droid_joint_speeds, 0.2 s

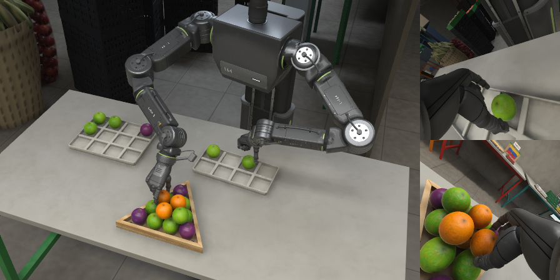R joints 78 17 -101 81 43 -61 78, 599 -9 90, 0 0 -100, 100 8 0, 35, tips 13 6 105, 12 69 106, 5 38 53, -8 36 47, -18 35 43. L joints 45 60 -82 136 82 -59 -55, 236 111 74, 0 -1 -100, 51 86 0, 47, tips 13 1 105, 12 -80 105, 5 -37 62, -8 -33 55, -18 -33 50. Torso joints 780. Base. Camera 1379 689 1191, -64 -42 -64, -56 83 1

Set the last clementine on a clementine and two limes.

[0.04, 0.02, 0.03, 0.05, 0.04, -0.05, -0.02, 0.48, 0.000, -0.025, 0.000, 0.003, 0.031, 0.000, 0.000, 0.000, 0.000, 0.000, -0.006, 0.006, -0.001, 0.000, 0.005, 0.00, 0.00, 0.00, 0.00, 0.00, 0.00, 0.00, 0.41, 0.000, 0.000, 0.000, 0.000, 0.000, 0.000, 0.000, 0.000, 0.000, 0.000, 0.000, 0.000, 0.000, 0.000, 0.000, 0.000, 0.000, 0.000, 0.00]
